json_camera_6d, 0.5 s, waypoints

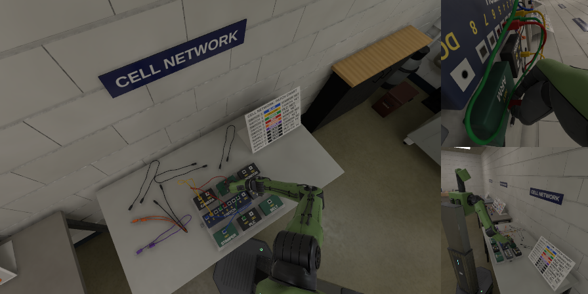R 47 211 1239, -46 -24 86, -85 41 -34, 0, tips 10 43 121, 15 66 127, 6 45 63, -10 43 56. Base. Camera 2116, 2 -42 -91
{"arm": {"position": [0.047, 0.211, 1.239], "rotation": [0.275, 0.880, 0.388, -0.847, 0.413, -0.336], "gripper": 0.000, "thumb": [0.010, 0.043, 0.121], "index": [0.015, 0.066, 0.127], "middle": [0.006, 0.045, 0.063], "ring": [-0.010, 0.043, 0.056]}, "base": [0.000, 0.000, 0.000]}

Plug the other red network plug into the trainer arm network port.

{"arm": {"position": [0.044, 0.210, 1.237], "rotation": [0.276, 0.879, 0.389, -0.857, 0.408, -0.316], "gripper": 0.000, "thumb": [0.015, 0.033, 0.124], "index": [0.016, 0.060, 0.125], "middle": [0.006, 0.045, 0.070], "ring": [-0.010, 0.039, 0.063]}, "base": [0.000, 0.000, -0.001]}
